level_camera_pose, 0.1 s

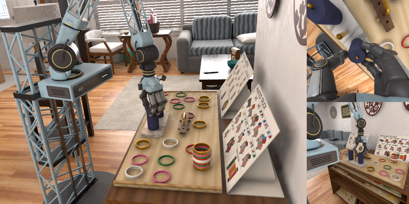R -48 583 1256, 1 100 0, 62 -1 -78, 54, tips 0 -41 176, 30 19 178, 0 36 178, -30 21 179. Base. Camera 723, -3 40 92, 100 7 0
R488646564501600500562499422054t500500500i500500500m500500500r500500500 B500500500

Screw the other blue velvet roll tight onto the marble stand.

R488646564501600500519499402039t500511498i500495498m500495499r500490497
